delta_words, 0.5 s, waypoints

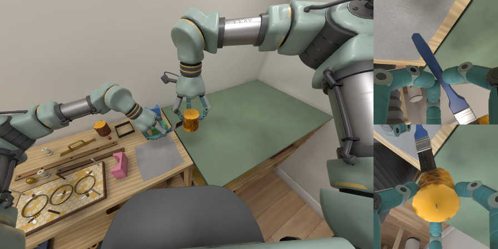R 12 297 351, 0 100 0, 81 0 59, 56, tips 0 -33 146, 29 18 146, -35 20 146. L -102 424 356, 54 84 4, 6 -9 99, 7, tips 0 18 133, 8 -6 131, -3 -6 132. Base. Head -4 45. Camera 548, 0 71 70, 100 0 0

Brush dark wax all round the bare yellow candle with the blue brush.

R up 1 ccw 24 close 15t501515496i479488491m521489493 L left 18 up 15 away 4 tipaway 0 close 7t500488493i489507491m510510490 B500500500
